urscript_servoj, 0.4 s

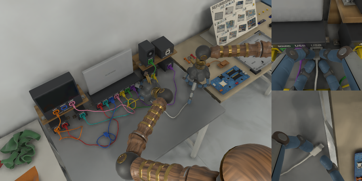R joints 50 69 -100 98 -112 83 18, 668 -241 11, -1 0 -100, -84 -54 1, 29, tips 0 -24 163, 146 0 157, 0 24 163, -146 0 157. L joints 35 53 -97 95 0 -67 -150, 840 53 43, 81 -1 -58, 40 -72 56, 21, tips 0 22 179, 19 0 178, 0 -19 178, -20 0 178. Torso joints 352. Base. Camera 87 530 1184, 52 -30 -80, -56 -83 -5
servoj([0.8739, 1.2034, -1.7522, 1.7038, -1.9597, 1.4530, 0.3132]) # right
rq_move(218) # right
set_thumb([0.000, -0.024, 0.163]) # right
set_index([0.146, 0.000, 0.157]) # right
set_middle([0.000, 0.024, 0.163]) # right
set_ring([-0.146, 0.000, 0.157]) # right
servoj([0.6079, 0.9233, -1.6997, 1.6578, -0.0033, -1.1621, -2.6156]) # left
rq_move(227) # left
set_thumb([0.000, 0.022, 0.179]) # left
set_index([0.019, 0.000, 0.178]) # left
set_middle([0.000, -0.019, 0.178]) # left
set_ring([-0.020, 0.000, 0.178]) # left
set_torso([0.352])
set_base([0.000, 0.000, 0.0000])

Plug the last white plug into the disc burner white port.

servoj([0.8759, 1.1918, -1.7680, 1.6965, -1.9801, 1.4328, 0.3122]) # right
rq_move(230) # right
set_thumb([0.000, -0.019, 0.163]) # right
set_index([0.146, 0.000, 0.158]) # right
set_middle([0.000, 0.019, 0.163]) # right
set_ring([-0.145, 0.000, 0.158]) # right
servoj([0.5992, 0.9401, -1.6861, 1.6599, 0.0557, -1.1797, -2.6387]) # left
rq_move(210) # left
set_thumb([0.000, 0.026, 0.179]) # left
set_index([0.025, 0.000, 0.179]) # left
set_middle([0.000, -0.028, 0.179]) # left
set_ring([-0.026, 0.000, 0.179]) # left
